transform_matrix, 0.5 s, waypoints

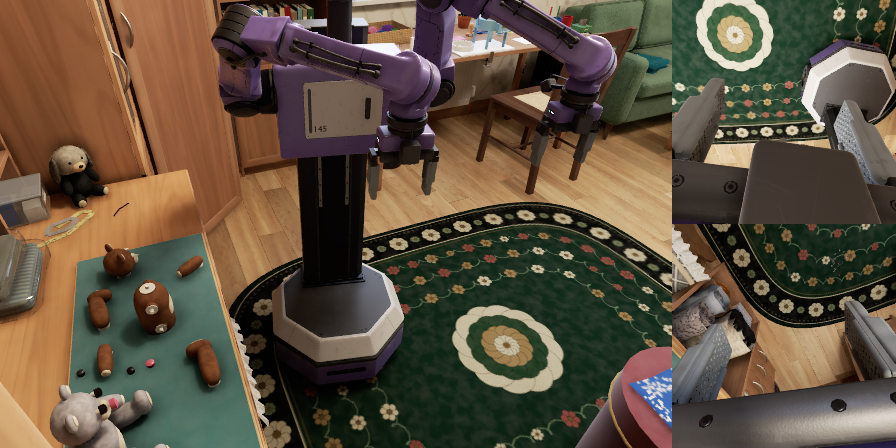R 485 51 293, 0 0 -100, 0 100 0, 94. L 387 437 277, 0 0 -100, 0 -100 0, 94. Base. Camera 1174 -172 757, -78 11 -61, 14 99 0
right matrix: -1.000 0.002 0.001 0.485 0.002 1.000 0.000 0.051 -0.001 0.000 -1.000 0.293; gripper: 0.094
left matrix: 1.000 0.000 0.002 0.387 0.000 -1.000 0.000 0.437 0.002 0.000 -1.000 0.277; gripper: 0.094
base: 0.000 0.000 0.000

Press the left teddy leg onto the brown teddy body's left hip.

right matrix: -1.000 0.003 -0.001 0.486 0.003 1.000 0.001 0.051 0.001 0.001 -1.000 0.293
left matrix: 1.000 0.000 0.001 0.389 0.000 -1.000 0.000 0.436 0.001 0.000 -1.000 0.276
base: 0.091 0.000 0.000
